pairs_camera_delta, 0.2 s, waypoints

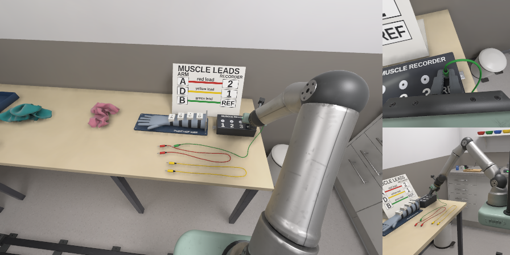R 325 -35 901, 18 4 98, 97 19 -18, 11. Base. Head 6 47. Camera 717, 0 -68 -73

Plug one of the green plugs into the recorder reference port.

position x=+0 y=-1 z=-1 grip=+16 | base forward=+0 left=+0 turn_left=+0.0
